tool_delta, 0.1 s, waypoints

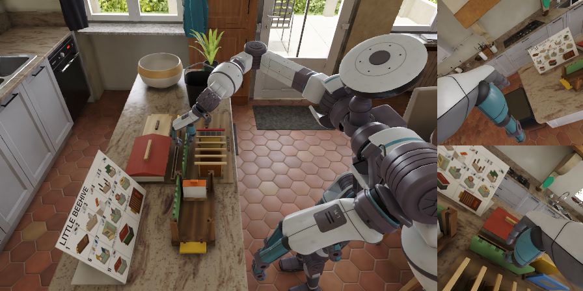R -149 869 1006, -1 100 0, -100 -1 -1, 19, tips 22 39 153, 30 78 154, 6 78 154. L 153 494 249, 0 100 0, 99 0 14, 119, tips 21 14 152, 30 -130 154, 6 -130 154. Base. Camera 1986, 1 66 75, 100 -2 0

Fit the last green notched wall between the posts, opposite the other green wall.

R495499514500500500499t500500500i500499500m500500500 L499500501500500500500 B500501500
